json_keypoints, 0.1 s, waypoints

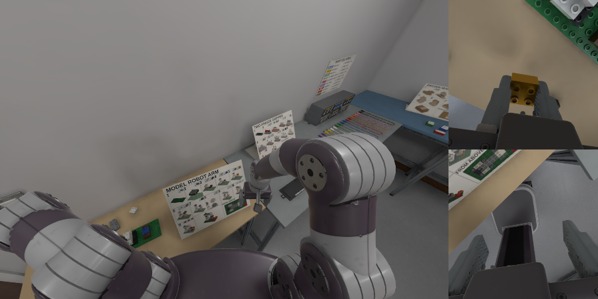R 324 -128 268, 0 0 -100, 0 -100 0, 94. L 156 401 79, 0 1 -100, 81 -58 0, 31. Base. Camera 23 0 871, 72 -1 -69, -1 -100 0
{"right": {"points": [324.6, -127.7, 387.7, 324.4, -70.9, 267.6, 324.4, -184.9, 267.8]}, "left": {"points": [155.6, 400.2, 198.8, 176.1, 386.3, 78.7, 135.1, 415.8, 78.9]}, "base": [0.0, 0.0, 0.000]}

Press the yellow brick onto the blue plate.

{"right": {"points": [324.4, -127.9, 388.0, 324.3, -70.9, 268.0, 324.3, -184.9, 268.0]}, "left": {"points": [227.3, 402.5, 206.5, 242.8, 387.7, 86.5, 213.7, 418.6, 86.4]}, "base": [0.5, -0.9, -0.001]}
